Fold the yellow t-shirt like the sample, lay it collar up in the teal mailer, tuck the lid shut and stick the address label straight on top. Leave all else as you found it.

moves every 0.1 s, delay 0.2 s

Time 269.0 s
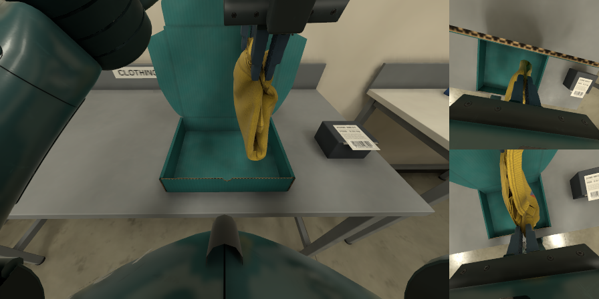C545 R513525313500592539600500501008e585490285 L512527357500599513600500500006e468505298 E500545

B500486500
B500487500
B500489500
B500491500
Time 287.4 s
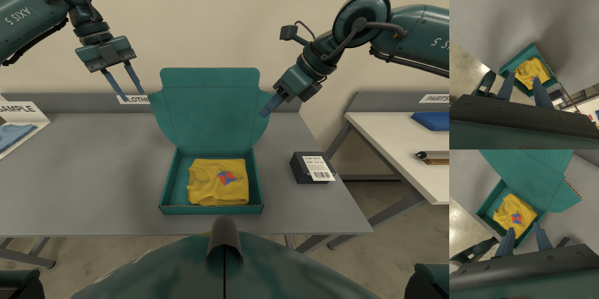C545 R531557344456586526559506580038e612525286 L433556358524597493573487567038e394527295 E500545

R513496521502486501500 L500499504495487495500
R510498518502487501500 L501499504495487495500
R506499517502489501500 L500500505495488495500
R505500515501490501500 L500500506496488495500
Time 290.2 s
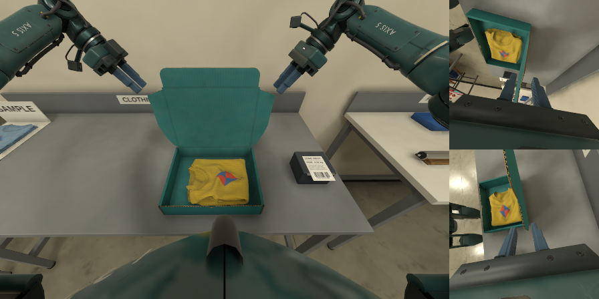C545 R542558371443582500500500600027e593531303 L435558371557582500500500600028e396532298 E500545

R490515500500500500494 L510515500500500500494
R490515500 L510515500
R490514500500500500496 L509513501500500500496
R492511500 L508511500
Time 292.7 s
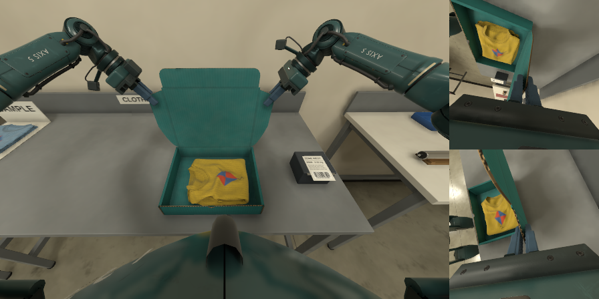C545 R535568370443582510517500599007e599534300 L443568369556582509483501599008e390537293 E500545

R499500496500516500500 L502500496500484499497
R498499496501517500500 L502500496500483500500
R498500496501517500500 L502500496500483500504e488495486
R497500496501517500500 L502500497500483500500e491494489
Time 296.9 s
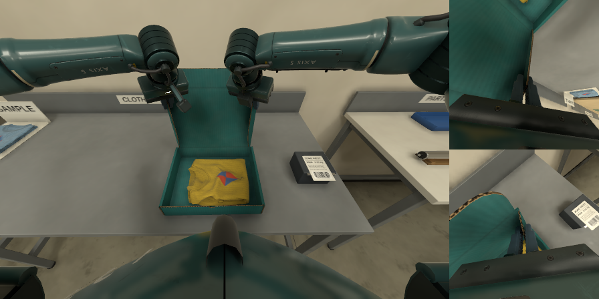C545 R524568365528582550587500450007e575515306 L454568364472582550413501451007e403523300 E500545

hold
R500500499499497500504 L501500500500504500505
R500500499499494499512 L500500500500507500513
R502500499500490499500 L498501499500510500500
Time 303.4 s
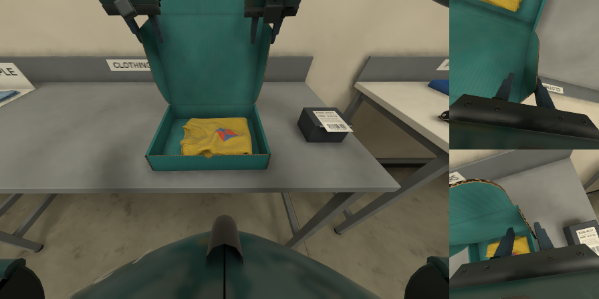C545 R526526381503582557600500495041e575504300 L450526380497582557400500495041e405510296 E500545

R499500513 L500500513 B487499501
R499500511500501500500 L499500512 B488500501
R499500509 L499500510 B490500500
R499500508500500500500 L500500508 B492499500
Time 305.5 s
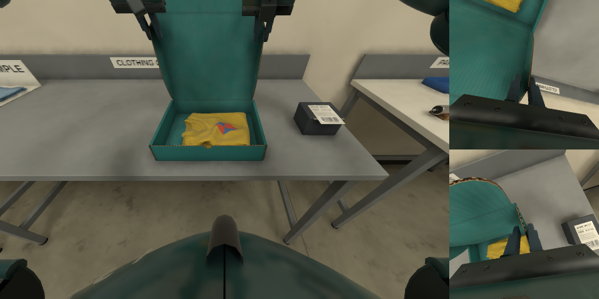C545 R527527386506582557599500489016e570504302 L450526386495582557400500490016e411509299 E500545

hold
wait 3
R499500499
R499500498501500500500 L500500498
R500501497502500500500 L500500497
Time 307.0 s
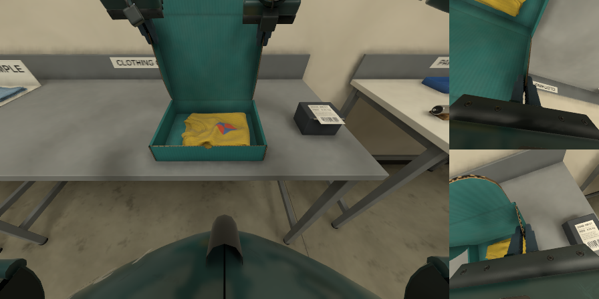C545 R527528378506574567599502489007e582504298 L450528378495578562401502490006e401511294 E500545

R500510480510499501500 L500510480504500499500
R500511481510500501500 L501510481504500500500
R500511482509500500500 L501511482504500500500
R500510485508500500500 L500510484504500499500
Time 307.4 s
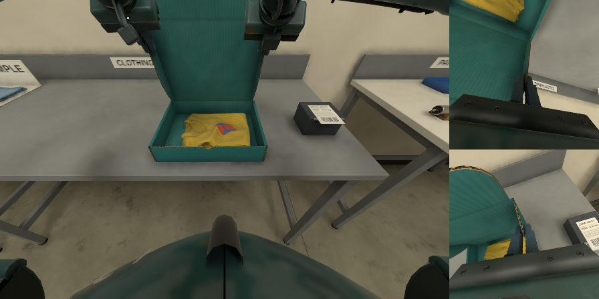C545 R527532370505563577599504490007e590505295 L450531370496574567401504490006e394514290 E500545

R500509488507500500500 L500510487503500499500
R500508491505500500500 L500507491502500499500
R500505494503500500500 L500505494501500500500
R500502497e502498498 L499502497
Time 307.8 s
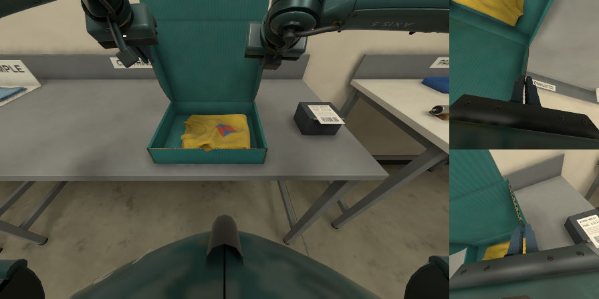C545 R526536364506554584599504490007e593506294 L450535364497570571401505491006e389516287 E500545

R500501499e501497498
L500500500500500500500
R500500500500500500500 L500500500
hold
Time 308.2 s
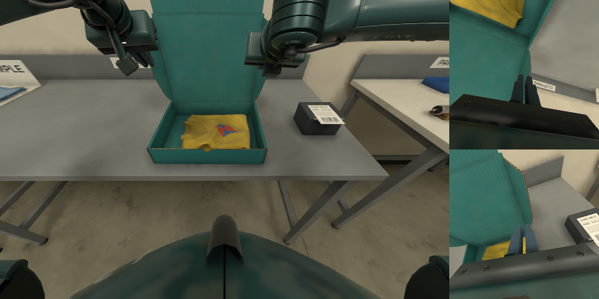C545 R526537363506552585599505490007e593506293 L450536363497570571401505491006e389516286 E500545

hold
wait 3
R501495502498499500503 L499494501500501500504
R502490505496498499507 L498488503499502500509
R503485506495497499500 L497484505498503501500
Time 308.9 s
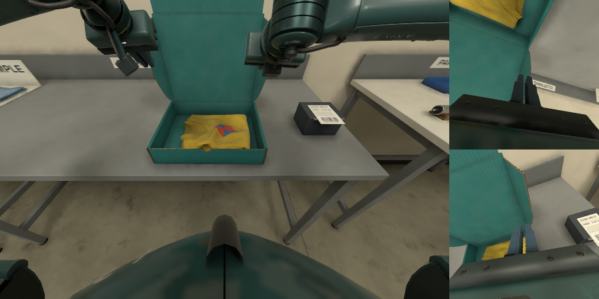C545 R526537363506553585599505490007e594506293 L450536363497570571401505491006e389516286 E500545

R503484507494496499506 L497484506497504501506
R503482508493496499500 L497483506497505501500
R503481509492496499507 L496482507497505501506e504491499
R503481509491495498500 L496481508497505501500
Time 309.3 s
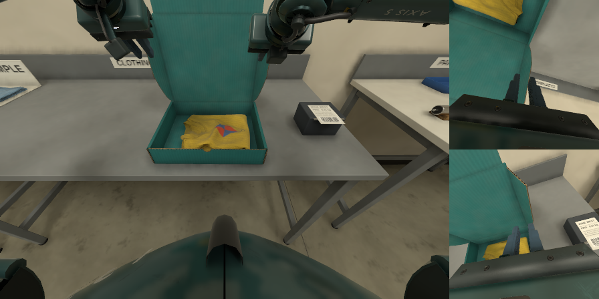C545 R528531366502559581600503495020e594504292 L449530365500572569400504496021e390514287 E500545

R503482509491494498506 L497481508497505501506
R503482510490494498500 L497482508496506501500
R504483510489494498505 L496483509496507501506
R503485510489494498500 L496486510496507501500
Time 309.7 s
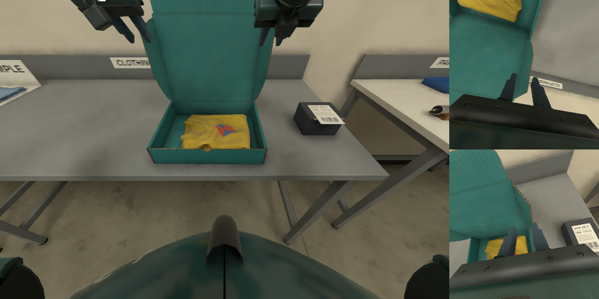C545 R529523369497569572600501503033e591502292 L447522368504575566400502503033e393511288 E500545

R503487510489494498504 L497487510496507501504
R502490509488493498500 L498489510496507502500
R502492508488493498500 L498491509496507502500
R501495508488493498500 L499494509495507501500
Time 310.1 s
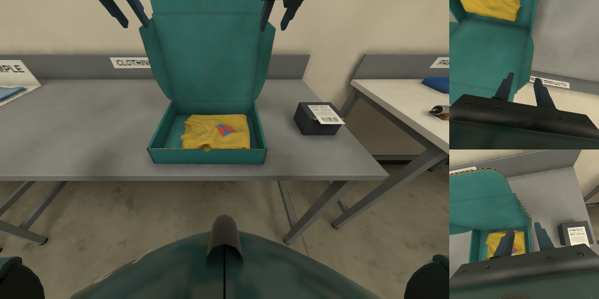C545 R530517374493580560599500512042e584501295 L446516372509579560401501514043e398508290 E500545

R500497507489494498500 L500497509495506501500
R500500507492495498500 L500500510497505501500
R500502507496496499500 L500502509499504501500
R500504507 L500504509
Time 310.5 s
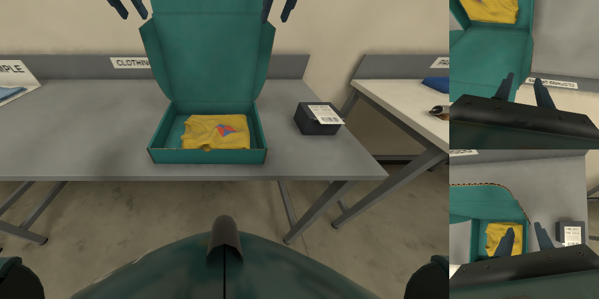C545 R531515377489589545597500522042e574500299 L445514376513583554403500523043e403507293 E500545

R499506507500499500500 L501507509500501500500
R500509507 L502510508
R500511506500499500500 L502512508500501500500
R499512505 L502512507
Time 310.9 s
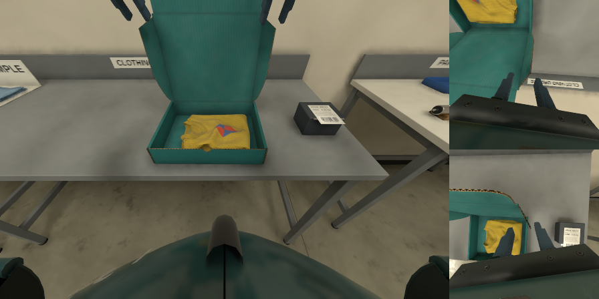C545 R531517380488590543597500525042e571502300 L446516380514584553403500526043e405508295 E500545

R499512504500499500500 L501512506
R499513504 L501513505500501500500
R499512503 L501513505
R498511502500499500500 L502512505
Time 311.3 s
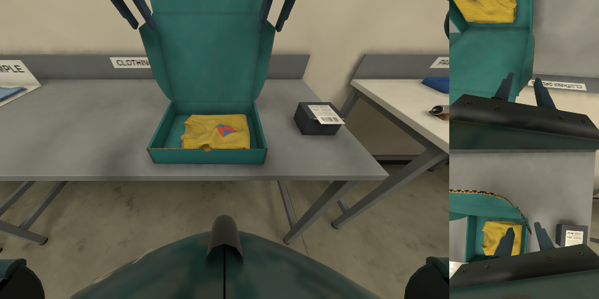C545 R530522382488590542596500527042e572504301 L446521382515584552404500527043e405511296 E500545

R499509502 L502509503
R500506501 L501506502
hold
L500500500
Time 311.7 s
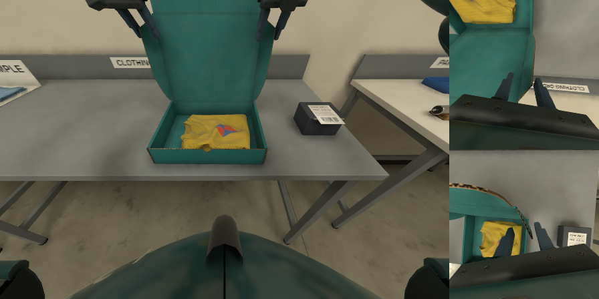C545 R530526383488590542596500527042e574506302 L447525384515584552404500528043e404512297 E500545

hold
R500499500500500500490 L501500500500500500489
R501499498500501500500 L502500500
R502500497500502500478 L503500500500498500483
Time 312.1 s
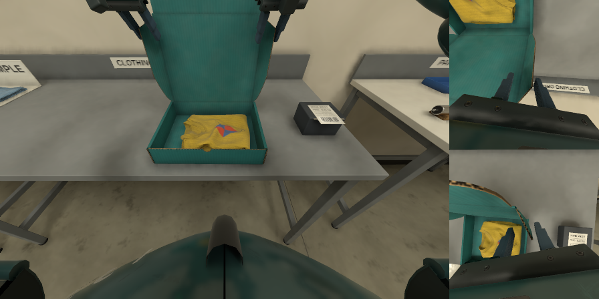C545 R530526383488590542596500527042e574506302 L447526384515584552404500528037e404512297 E500545

R502500497500505500500 L502500499500495500500
R500500499500506500486 L502500499500493500489
R497500499500508500500 L502500500500491500500
R496500500500509500496 L503500500500489500496
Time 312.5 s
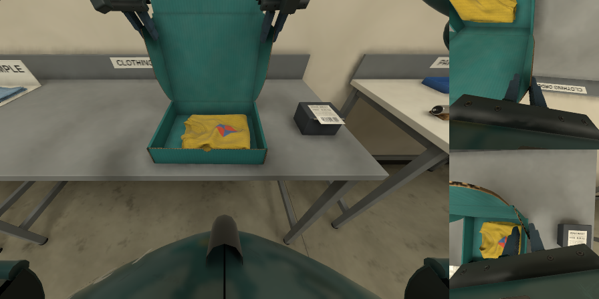C545 R530526382490590543598500522011e574505301 L448526384512584553402500522012e405512297 E500545

R496500500500511500500 L504500500500488500500
R496500500501511500500 L504500500500487500500
R496500499501511500500 L504500500500487500500
R497500499500510500495 L504500500500487500500
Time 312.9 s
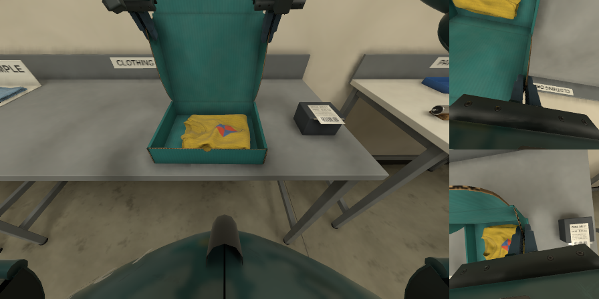C545 R529526382497590544600500507005e571504302 L449526384503584554400500505006e408510298 E500545

R497500500500508500500 L503500500500489500500
R498500500500505499500 L502500500500492500500
R499500500500503499500 L501500500500496500500
hold
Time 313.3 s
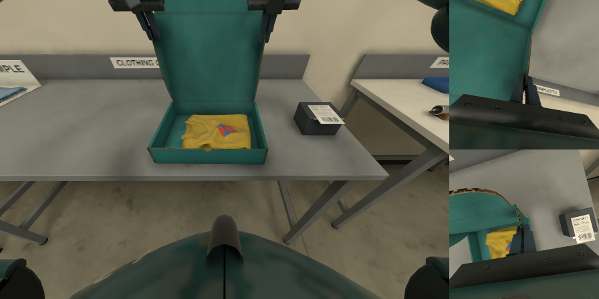C545 R528526381501590544600501495002e569503302 L450526384494584554401500489007e411508299 E500545

hold
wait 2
R500501498501500499500 L500500498501500500500
R500501496502500499500 L500500496
R500501494503500498500 L500501494502500500500
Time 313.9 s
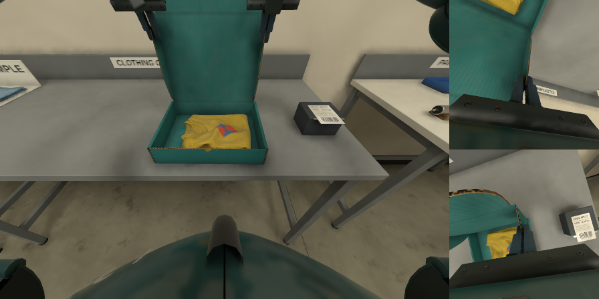C545 R528526381501590544600501494002e569503302 L450526384494584554401500488006e411508299 E500545

R501502493504500498500 L500501492502500499497
R501503490506500499500 L500502489502500499500
R501504488507500499500e519495491 L500502488502500499500
R502504486507500499500 L498503486503499500505
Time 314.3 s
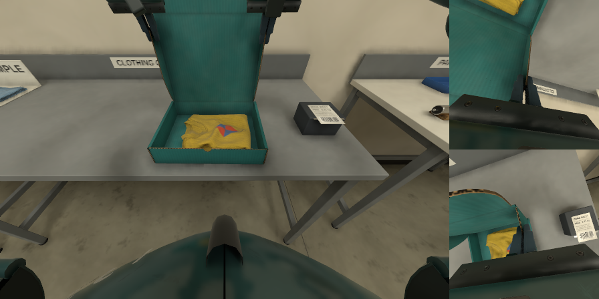C545 R527527379501587549600502495002e575503300 L451526381494582556401501489004e407509297 E500545

R502505486508501499500 L498503485503499500500e485499490
R502506486509501499500 L499504485503499499500
R501506486508500499500 L500504486503500499500
R501507486508500499500 L500505485503500499500
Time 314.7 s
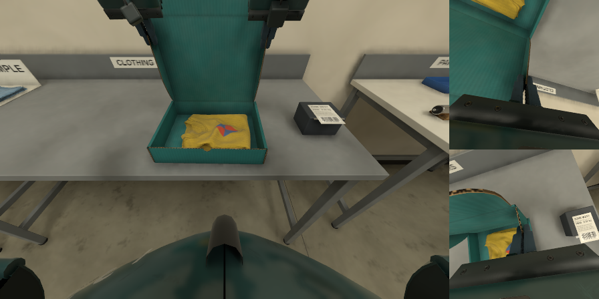C545 R527529373501581558600502495002e584502296 L450528375495579560401502489006e401509293 E500545

R501507487508500499500 L500506485503500500500
R501507487508500499500 L500506486503500500500
R500507487508501500500 L500506487503500499500
R500508487508501500500 L500507487503500499500
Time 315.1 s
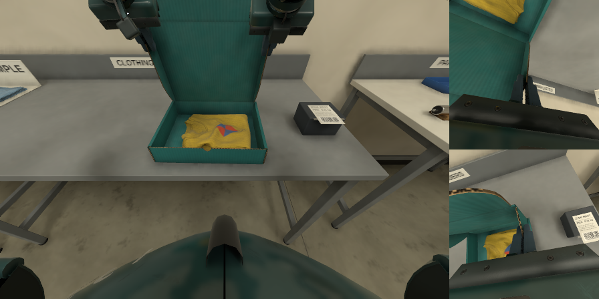C545 R528531367501574568600502496002e590502293 L450530369495576564401503489007e395511290 E500545

R500508488508500500500 L499507487503500500500
R500509490508500499500 L499507489503500500500
R500508491507500500500 L500507491503500499500
R500507494506500500500 L500506493
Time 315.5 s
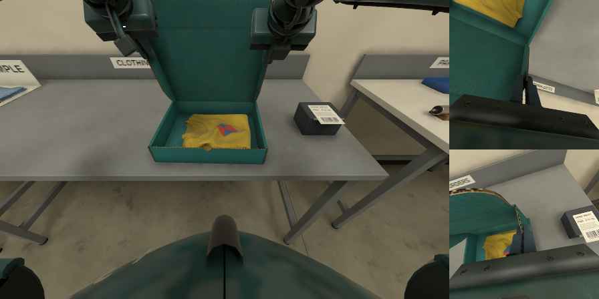C545 R528534362502565576600503495002e594503291 L450533364496573568401505490007e391513287 E500545

R500505496504500500500 L500504495501500500500
R500503498 L500502498
R500502500501500500500 L500501499
hold
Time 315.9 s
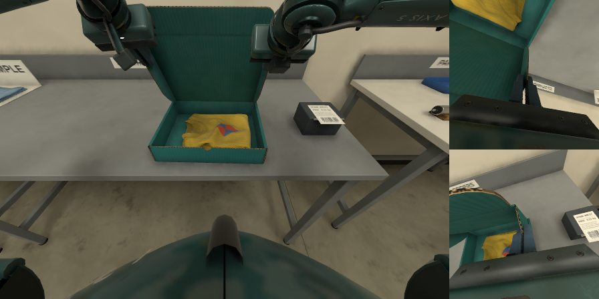C545 R527537359502559580600502495002e596504290 L450535361497571570401506490007e389515286 E500545

hold
R501503499502500500500 L500502499501499500500
R501505497504500500500 L500503497
R501507495505500500500 L500506494502500500500
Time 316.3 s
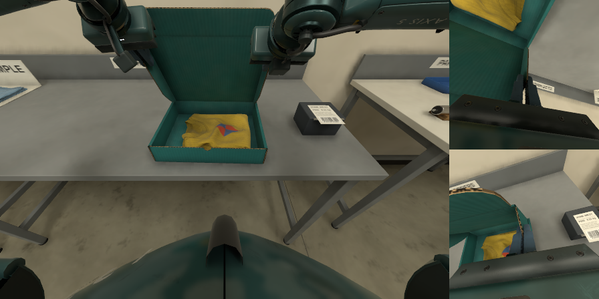C545 R527537359502559581600502496002e596504290 L450535361497571570401506490007e389515286 E500545

R500508494506500501500 L500507492503500499500
R500510492508500501500 L500509491503500499500
R500511492508500501500 L500510491503500500500
R500511492508500501500e501503501 L500511491503500500500
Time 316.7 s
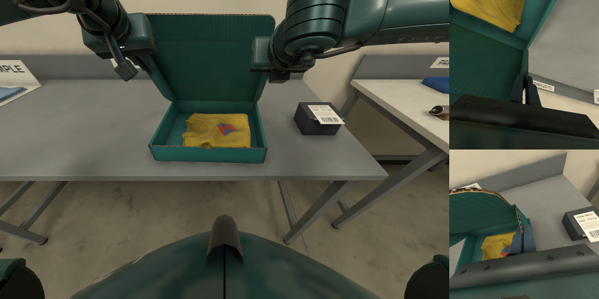C545 R528540356502552585600502496002e598506290 L450538358498568573401507490007e386517284 E500545

R499512492508500501500 L500511491503500499500
R499512492508500501500 L500511492503500499500
R499512492508499501500 L500511493504500500500
R499512492508499501500 L500512493503500500500
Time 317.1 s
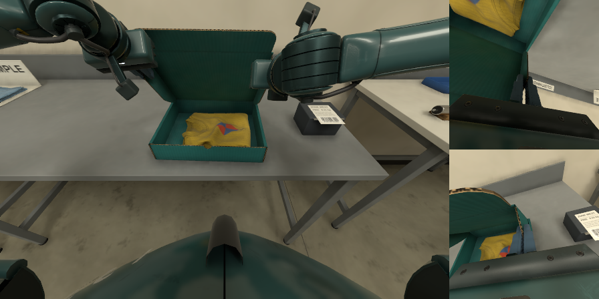C545 R528544353503541591600503495002e598507291 L450542354499565576401508491007e383519282 E500545

R499513492508499501500 L500513492503500499500
R499513493508499501500 L499513493503500499500e496504495
R499513494508499501500 L500513494503500500500
R500513495507499501500 L500512495503500500500
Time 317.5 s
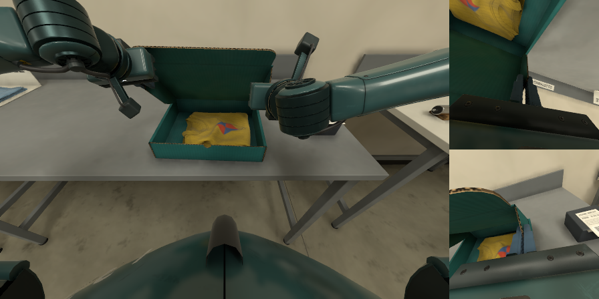C545 R528550350503529596600503496002e596511294 L450547351499561580401509492007e381522280 E500545

R500512495507499501500e495507507 L500512495503500500500
R499511496506499502500e491499505 L500511495503500500500
R499510496505499502500e487491504 L500510496503500499500
R499509496504499501500e482483502 L500508497
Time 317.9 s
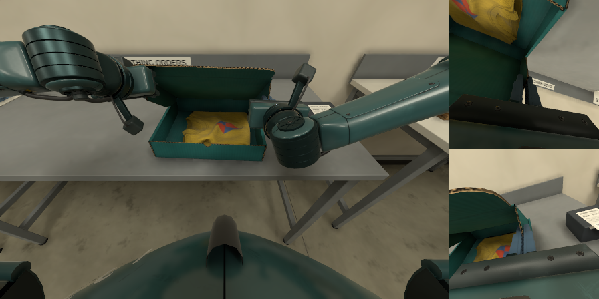C545 R528555347504518598600503496002e593513298 L450552348500557582401510493007e379524279 E500545

R500507497503498501500e480478498 L500506498501500500500
Re487483496 L500504499
R500502500500499501500
L500500500500500500500
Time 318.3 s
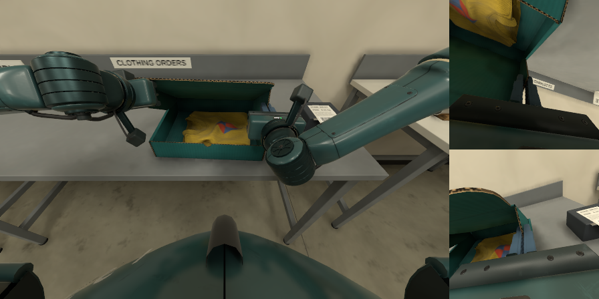C545 R528558346504512599600504496002e585506298 L450555347500554584401510494007e378526278 E500545

hold
R500501500
hold
L500500501500500500503
hold
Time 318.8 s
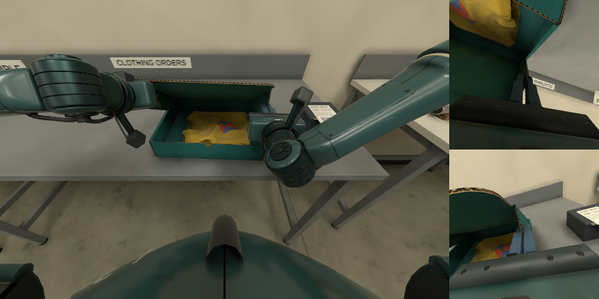C545 R528558346504512599600504496002e584506298 L450555347501554584401510494007e378526278 E500545

L500500501500500500507
L500501500
L499501500500499500504
hold
